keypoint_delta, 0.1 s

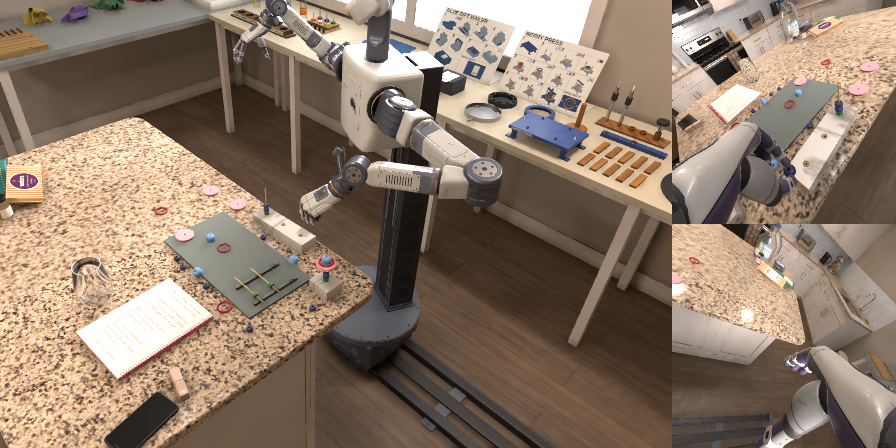R -299 811 2044, 0 100 0, -95 0 -32, 96, tips 15 -12 123, 21 106 124, 4 106 125, -13 107 122, -28 104 102. L -43 957 1238, -8 97 24, 95 0 31, 5, tips 15 -31 124, 16 -60 126, 6 -44 67, -10 -41 60, -21 -40 54. Base. Camera 1072, 2 62 79, 100 -3 0

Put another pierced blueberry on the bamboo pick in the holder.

R500500500500500501500500501 L455477533503499497511499505t501495499i501506498m500500500r499500500l500500500 B500500500
